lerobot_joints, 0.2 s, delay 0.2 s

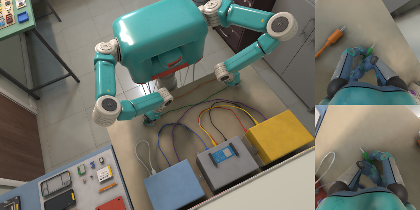R joints 96 37 -108 125 88 -91 14, 307 -226 16, 1 -57 -82, -3 82 -57, 0, tips 0 24 80, 12 0 121, 0 -5 97, -7 0 120. L joints 102 51 -122 135 81 -83 13, 291 323 17, -2 58 -82, -3 82 58, 0, tips 0 -24 80, 10 0 121, 0 5 97, -9 0 121. Torso joints 424. Base. Camera 758 -199 1021, -46 6 -89, 36 92 -13
{"right_j1.pos": 96.5, "right_j2.pos": 36.5, "right_j3.pos": -107.6, "right_j4.pos": 124.9, "right_j5.pos": 88.4, "right_j6.pos": -91.5, "right_j7.pos": 13.9, "right_grip.pos": 0, "right_thumb_x.pos": 0.0, "right_thumb_y.pos": 24.0, "right_thumb_z.pos": 79.5, "right_index_x.pos": 12.0, "right_index_y.pos": 0.0, "right_index_z.pos": 120.6, "right_middle_x.pos": 0.0, "right_middle_y.pos": -5.1, "right_middle_z.pos": 96.9, "right_ring_x.pos": -7.5, "right_ring_y.pos": 0.0, "right_ring_z.pos": 120.1, "left_j1.pos": 101.7, "left_j2.pos": 51.0, "left_j3.pos": -122.4, "left_j4.pos": 134.6, "left_j5.pos": 81.4, "left_j6.pos": -82.8, "left_j7.pos": 12.7, "left_grip.pos": 0, "left_thumb_x.pos": 0.0, "left_thumb_y.pos": -24.0, "left_thumb_z.pos": 79.6, "left_index_x.pos": 10.0, "left_index_y.pos": 0.0, "left_index_z.pos": 120.7, "left_middle_x.pos": 0.0, "left_middle_y.pos": 5.0, "left_middle_z.pos": 97.3, "left_ring_x.pos": -9.5, "left_ring_y.pos": 0.0, "left_ring_z.pos": 120.8, "t1.pos": 424.1, "forward.pos": 0.0, "left.pos": 0.0, "turn_left.pos": 0.0}

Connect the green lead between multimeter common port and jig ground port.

{"right_j1.pos": 97.6, "right_j2.pos": 37.2, "right_j3.pos": -106.6, "right_j4.pos": 125.6, "right_j5.pos": 89.8, "right_j6.pos": -92.1, "right_j7.pos": 13.7, "right_grip.pos": 0, "right_thumb_x.pos": 0.0, "right_thumb_y.pos": 23.8, "right_thumb_z.pos": 84.7, "right_index_x.pos": -1.6, "right_index_y.pos": 0.0, "right_index_z.pos": 112.9, "right_middle_x.pos": 0.0, "right_middle_y.pos": -12.0, "right_middle_z.pos": 85.2, "right_ring_x.pos": 6.2, "right_ring_y.pos": 0.0, "right_ring_z.pos": 110.7, "left_j1.pos": 103.1, "left_j2.pos": 51.9, "left_j3.pos": -121.8, "left_j4.pos": 135.5, "left_j5.pos": 82.8, "left_j6.pos": -83.3, "left_j7.pos": 12.1, "left_grip.pos": 0, "left_thumb_x.pos": 0.0, "left_thumb_y.pos": -23.8, "left_thumb_z.pos": 84.6, "left_index_x.pos": -5.1, "left_index_y.pos": 0.0, "left_index_z.pos": 112.4, "left_middle_x.pos": 0.0, "left_middle_y.pos": 12.1, "left_middle_z.pos": 85.2, "left_ring_x.pos": 4.9, "left_ring_y.pos": 0.0, "left_ring_z.pos": 112.4, "t1.pos": 424.4, "forward.pos": 0.0, "left.pos": 0.0, "turn_left.pos": 0.0}
